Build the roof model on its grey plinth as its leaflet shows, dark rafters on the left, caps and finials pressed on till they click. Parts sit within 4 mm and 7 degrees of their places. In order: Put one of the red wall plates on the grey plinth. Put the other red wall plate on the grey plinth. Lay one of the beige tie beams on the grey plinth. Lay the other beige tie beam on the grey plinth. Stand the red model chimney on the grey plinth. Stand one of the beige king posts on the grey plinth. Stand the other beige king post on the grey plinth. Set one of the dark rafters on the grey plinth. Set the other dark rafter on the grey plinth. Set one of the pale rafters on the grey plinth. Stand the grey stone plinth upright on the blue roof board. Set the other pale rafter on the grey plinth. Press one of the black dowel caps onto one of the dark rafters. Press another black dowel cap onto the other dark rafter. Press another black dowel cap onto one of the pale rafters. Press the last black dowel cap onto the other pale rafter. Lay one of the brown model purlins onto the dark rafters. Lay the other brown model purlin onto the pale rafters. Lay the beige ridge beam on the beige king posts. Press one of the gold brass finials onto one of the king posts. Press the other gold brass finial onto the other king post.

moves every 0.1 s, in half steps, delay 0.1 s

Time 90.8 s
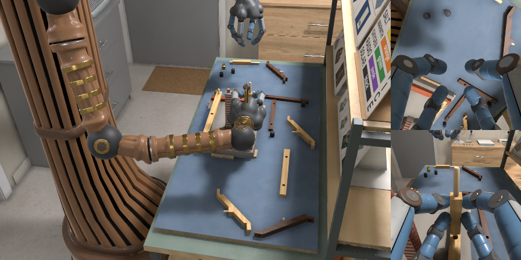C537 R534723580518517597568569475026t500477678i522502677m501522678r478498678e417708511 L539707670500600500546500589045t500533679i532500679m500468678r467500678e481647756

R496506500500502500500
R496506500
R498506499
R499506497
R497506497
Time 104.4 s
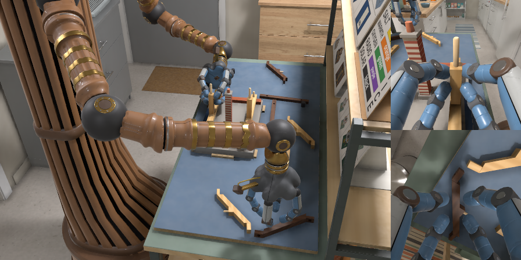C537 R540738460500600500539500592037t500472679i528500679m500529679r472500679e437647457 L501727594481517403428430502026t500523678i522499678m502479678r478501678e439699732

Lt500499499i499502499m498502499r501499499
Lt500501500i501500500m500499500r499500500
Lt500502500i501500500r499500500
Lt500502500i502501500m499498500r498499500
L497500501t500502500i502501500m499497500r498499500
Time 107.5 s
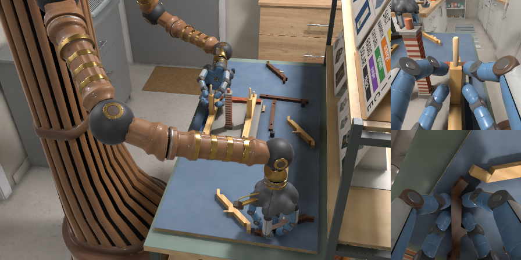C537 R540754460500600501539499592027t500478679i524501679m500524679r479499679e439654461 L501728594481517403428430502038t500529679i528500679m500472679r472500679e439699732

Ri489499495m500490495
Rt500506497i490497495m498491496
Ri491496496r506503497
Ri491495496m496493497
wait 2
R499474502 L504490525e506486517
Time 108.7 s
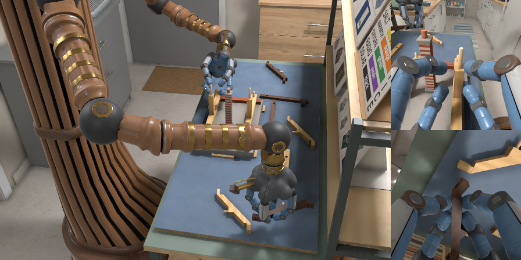C537 R538739465502600503543497590022t500480678i522502678m502521678r481498678e434649456 L505717602479520404433426499041t500530679i531500679m500470679r470500679e446689742

R469426576519518494500 L535408441521500542500e623452484
R470434574518518496500 L535424434521498540500e621456468
R471436572520518497500 L537436429521498540500e606476446
R469436572521520495500 L541448426521496540500e592496426
R470434570521520495500t501505497i491493496m495494497r506506497 L542456422523494541500e600480422
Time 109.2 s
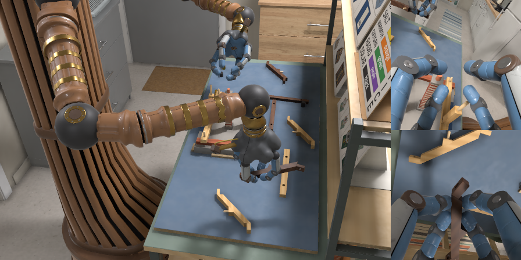C537 R530717487510598518558479579022t500480678i522502678m502521678r481498678e419650452 L517693586468530410468407480041t500531679i531500679m500470679r470500679e483675733

R469436572522518498500 L544464418528492540500
R471436572522518498500 L546470417528492540500
R472434575522518498500 L550472412530490541500
R469430578522518498500e483512504 L551472408532490540500
R468430580522516500500e488512504 L554472403532490540500
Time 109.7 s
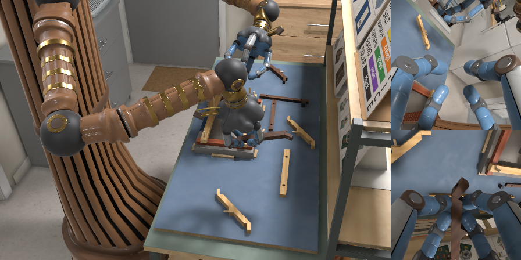C537 R522699507518593533570464562022t500480678i522502678m502521678r481498678e411654452 L529684563459540418507411454041t500531679i531500679m500470679r470500679e513657710

R468430580520514499500e494510504 L557472400533488538500
R473438573517512500500e501506503 L558470398534486534500
R478454554513508500500 L555470403530488528500
R485470535508504501500 L546476417524490522500
L533484442516492515500
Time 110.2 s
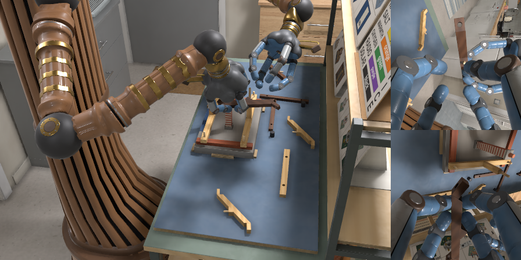C537 R516685523523588542576457548022t500480678i522502678m502521678r481498678e409655453 L543677538451548427535434434041t500531679i531500679m500470679r470500679e527641682

L521488467508494507500e508474445
L510494491
L503498503
hold
R499498504 L499500504500498500500
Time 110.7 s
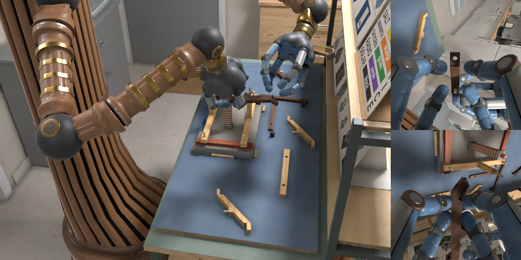C537 R515683525523587544577456547022t500480678i522502678m502521678r481498678e409656453 L548675529450549429543442430041t500531679i531500679m500470679r470500679e530634669

hold
hold
L486512486497500501500
L473524469497498501500
L470526465497498501500
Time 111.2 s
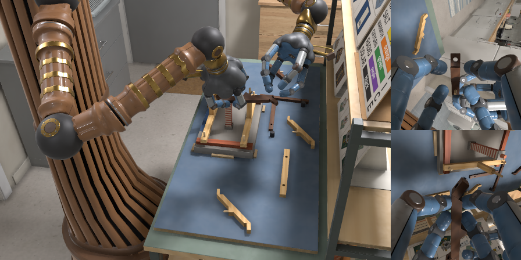C537 R515683525523587544577456547022t500480678i522502678m502521678r481498678e409656453 L546677526450549428544442431041t500531679i531500679m500470679r470500679e529637667

L478518473
L486510486
hold
hold
Lt500497500i497500500m500504500r502500500
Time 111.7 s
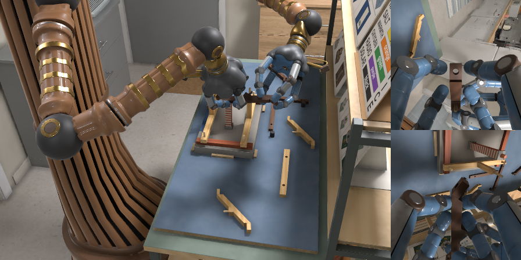C537 R515683525523587544577456547022t500480678i522502678m502521678r481498678e409656453 L543681521451548427544442432041t500531679i531500679m500470679r470500679e528639664

Lt500495500i495500500m500506500r504500500
Lt500495500r504500500
Lt500495500i495500500m500506499r504500500
Lt500495500i495500500m500506499r505500500
Lt500499500i495500500m500501499
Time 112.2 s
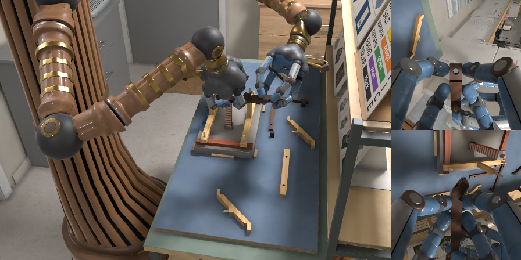C537 R515683525523587544577456547022t500480678i522502678m502521678r481498678e409656453 L543681521451548427544442432030t500525679i526500679m501475679r474500679e528639664

Lt500501500i499500500r505500500
Lt500496498i497501498m499505498r503500498
Lt500493497i493501496m499510496r506499496
Lt500492496i490501495m499511495r507499495
Lt500493497m498510496
Li492502496r506498497
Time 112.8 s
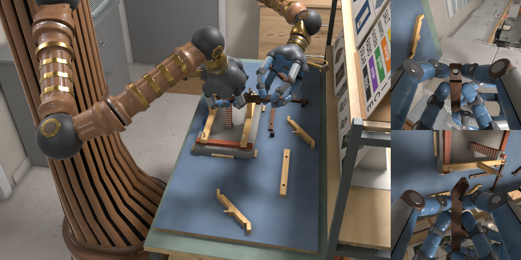C537 R515683525523587544577456547022t500480678i522502678m502521678r481498678e409656453 L543681521451548427544442432025t500522678i523498678m503478678r478501677e528639664

Li493504497m496508497
Rt501506497m494493497r506506497
Rt501506497
Rt501506497 Lr505497498
Rt501506497
Rt501506497
Rt501506497 L497496503i493505496m495508496r504496498
Rt501506497
Rt501506497
Rt501506497
Rt501506497
Rt501503499i495497498m497497499r503503499 Li493506497m494507496r504495498
Rt500501500i499500500m500499500r501500500
Rt500499500i501500500m500501500r499500500
Rt500498500i502500500m499502500r498500500
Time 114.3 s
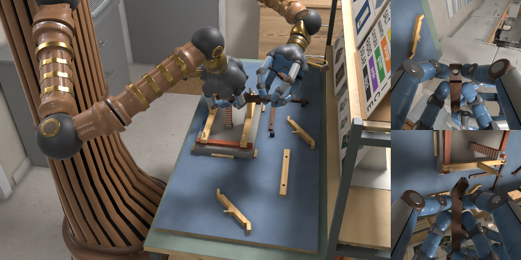C537 R515683525523587544577456547023t500479679i523502679m503522679r480498678e409656453 L543680521451548427544442432024t500523679i523499678m503479678r478501677e528639664

Rt500498499i502499499m499503499r497501499
Rt500497500i503499500m499503500r497501500
Rt500492500i508498500m498508500r491501500 Lm493508497
Rt500492500i507498500r492501501
Ri504499500m499505500
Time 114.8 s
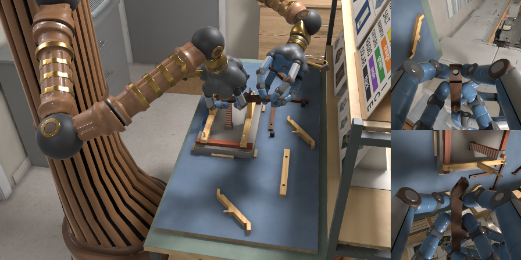C537 R515683525523587544577456547038t500471678i530501679m501529678r473499678e409656453 L543680521451548427544442432024t500522679i522499678m502479679r478501677e528639664

Rt500498500
R494486498m499500500r498501500 L496490516500502496500
R490466486 L494478538500506487500
R478470468495500502500t500504500i495499500m499496500r504501500 L494466568501510475500e512458558
R464498448486502508500m499500500 L489460598502518460500e514436582
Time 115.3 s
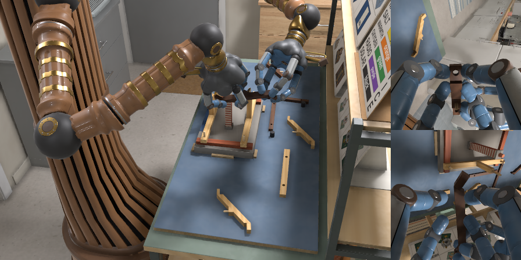C537 R513679521522588543577457548041t500470678i530500679m500530679r470500678e408653451 L542677528453553429536438430025t500523679i522499678m501479679r477501678e530634673

R459536444475502514500t500504500 L484464616504526450500
R464574452462502522500t500504500i496500500r504500500 L485474620506532445500
R472594462454504526500t500501500i497500499m500496499r503500499e540458489 L487486619508538443500e497432576
R478596466455504524500t500504498i492500497m500490497r507500497e551462494 L489498615512542445500e493432566
R481578471463504518500t500501500i499500500m500496500r501500500 L486512610515544448500e490444554
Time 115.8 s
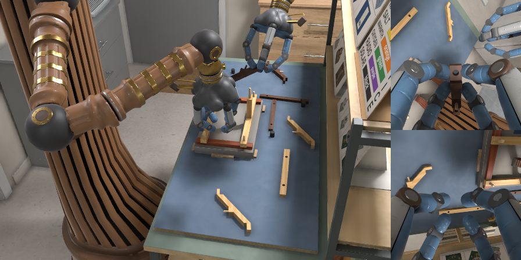C537 R504698507506599512583489554032t500475678i523500678m500527678r477500678e410644448 L539672560468577445480437424024t500523679i522499678m501479679r477501678e529616698

R484554481476504512500t500501501m500498501 L485530603516544451500e489456545
R489530489487502506500t500498501i501500501m500502501r498500501 L485554592518546453500e492462533
R493514497495500502500t500503499i495500498m500495498r505500498e512510502 L486582578521550456500e498478512
Rt500501500i500501500m501500500r499500500e512498502 L489596562521548461500e503492493
Rt500503499i497500499m500496499r503500499e510494502 L493602548521540467500e506502483
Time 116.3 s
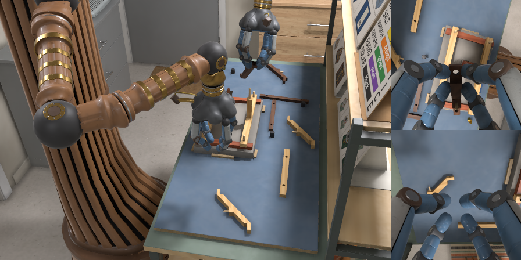C537 R501706503500600500584500554026t500478678i520500677m500523677r479500677e413643448 L536690583487594468428469438024t500523679i522499678m501479679r477501678e527608707

Rt500504498i494500497m500494497r506500497e508498501 L493590536515530476500e507512481
Rt500499500i503500501m500500501r498500501 L494564521509520486500e505514481
Rt500497502e507502503 L495538513507508494500
Rm500504503 L497514507503502497500
hold
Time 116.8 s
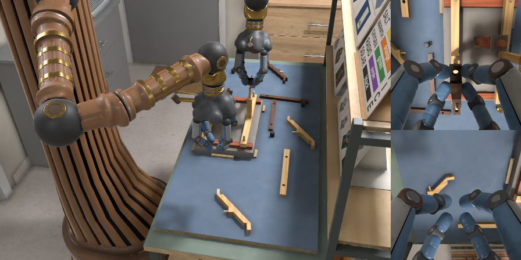C537 R502707503500600501584500554027t500476679i523500678m500523678r477500678e413644448 L536707589494597478416483448024t500523679i522499678m501479679r477501678e528611704

Rr499500501 L499494502
R499498504
Lm494509495r506494497
hold
R499498504 L499500502
hold
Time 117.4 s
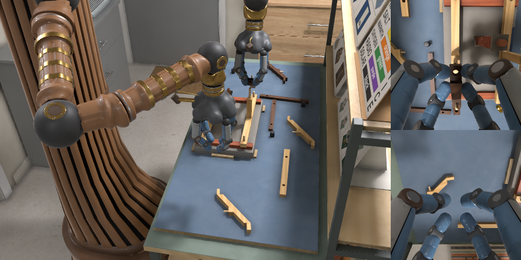C537 R502707503500600500584500554029t500476679i523500678m500524679r476500679e413643448 L536706589494597478416483448024t500523679i522499678m501479679r477501678e528610704

hold
hold
L496502499503502499500
L498506495506504500500
L498508493508504501500
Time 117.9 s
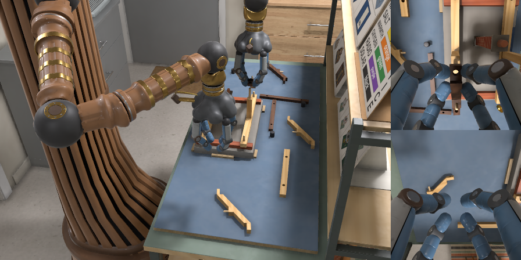C537 R502707504500600500584500554029t500476679i523500678m500524679r476500679e413643448 L536707588494598480415484449024t500523679i522499678m501479679r477501678e528610702

L498508495506504500500
L496506500
L497506503
L497506503e502498494
L499506504e501500492
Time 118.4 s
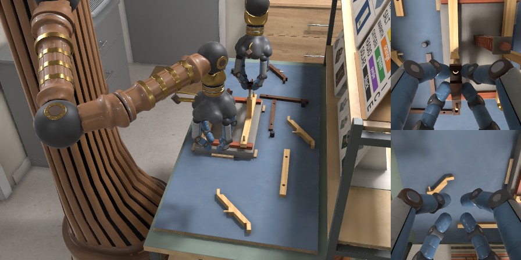C537 R502707504500600500584500554029t500476679i523500678m500524679r476500679e413644448 L536710587493598483414486450024t500523679i522499678m501479679r477501678e529610698

L497504501
L497504501t501493496i494506497
L497506503
hold
hold
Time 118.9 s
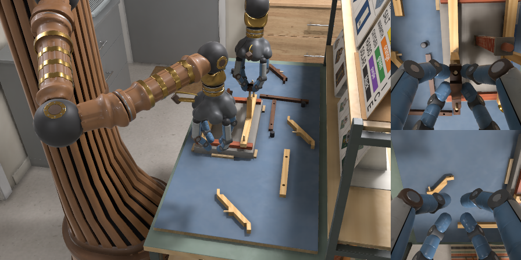C537 R502707503500600501584500554029t500476679i523500678m500524679r476500679e413643448 L536711587493598483414486450024t500522678i522499678m501479679r477501678e529611698

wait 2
L499506504501500498500
L499514504
L497512503501500498500
L497508503
L497506503
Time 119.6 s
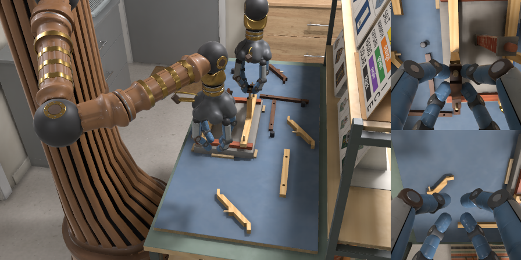C537 R502707503500600500584500554029t500476679i523500678m500524679r476500679e413643448 L536713587494599484414487450024t500522678i522499678m501479679r477501678e529612698

L499504504
L499504502
L499506502
L497508501
L497506503
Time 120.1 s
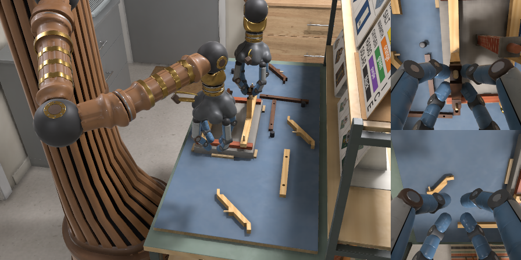C537 R502707503500600500584500554029t500476679i523500678m500524679r476500679e413643448 L536716587494599484414487450024t500522678i522499678m501479679r477501678e529614697

L499502504
hold
hold
hold
L497510501
